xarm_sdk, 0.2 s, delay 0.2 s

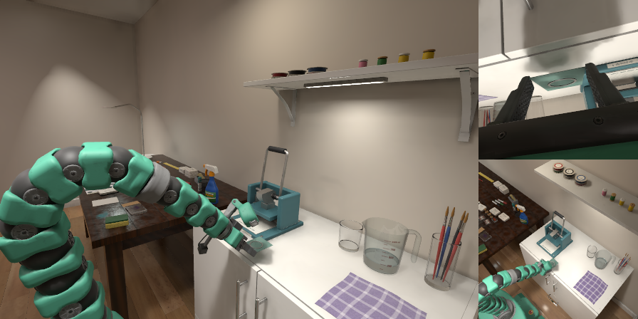R 483 -52 49, 70 -1 -72, 1 100 0, 70. Camera 26 -599 498, 60 77 -21, 79 -61 2
arm.set_servo_cartesian([482.5, -51.8, 49.5, -179.7, 44.1, 179.8])
arm.set_gripper_position(538)

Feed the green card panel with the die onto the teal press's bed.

arm.set_servo_cartesian([485.8, 16.0, 49.2, -180.1, 44.0, 179.7])
arm.set_gripper_position(523)
